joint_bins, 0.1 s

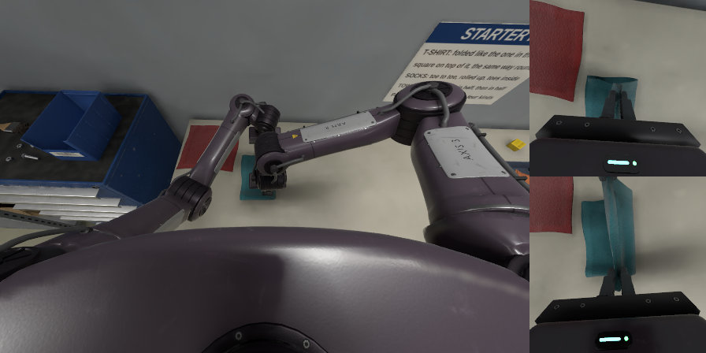R joints 82 15 -108 112 -72 -35 4, 387 4 124, 34 5 -94, 3 -100 -4, 10. L joints 37 -5 -26 67 -82 -88 -70, 559 13 125, 27 6 -96, 3 -100 -5, 9. Torso joints 843. Base. Head 0 63. Camera 120 10 713, 45 -1 -89, 0 -100 1

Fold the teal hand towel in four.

128 125 128 126 126 129 129 17 127 129 130 130 126 128 128 13 128 128 127 128 128 128
